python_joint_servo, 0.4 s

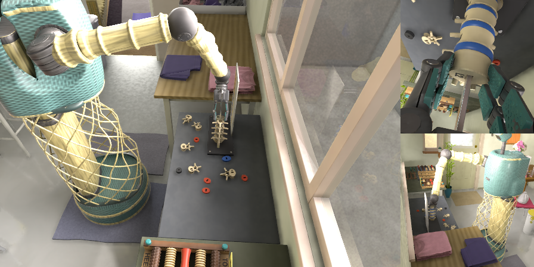R joints 105 9 28 84 107 75 -17, 768 -226 218, -16 -63 -76, 97 -24 0, 46. Torso joints 813. Base. Camera 462 -1223 1171, 13 68 -72, 98 -19 0
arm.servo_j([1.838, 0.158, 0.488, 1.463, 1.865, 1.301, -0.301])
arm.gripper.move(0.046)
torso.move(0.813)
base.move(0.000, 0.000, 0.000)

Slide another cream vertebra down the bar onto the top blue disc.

arm.servo_j([1.838, 0.159, 0.488, 1.464, 1.865, 1.300, -0.300])
arm.gripper.move(0.062)
